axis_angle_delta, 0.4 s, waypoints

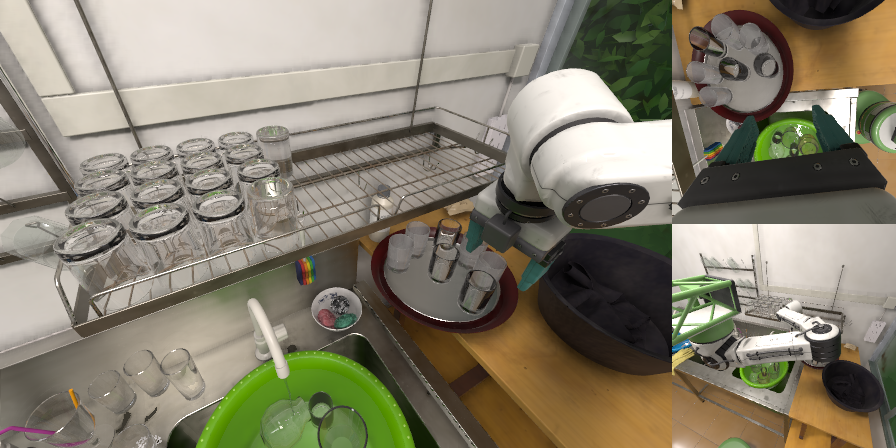R 756 -141 711, 15 -23 -96, -94 -33 -7, 76. Base. Head -15 38. Camera 526 172 1015, 76 -21 -62, -26 -97 0

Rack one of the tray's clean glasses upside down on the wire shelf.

position: 0.6 -4.5 -9.0; rotation: -0.81 -0.31 0.50 26.0
base: 0.0 0.0 0.0
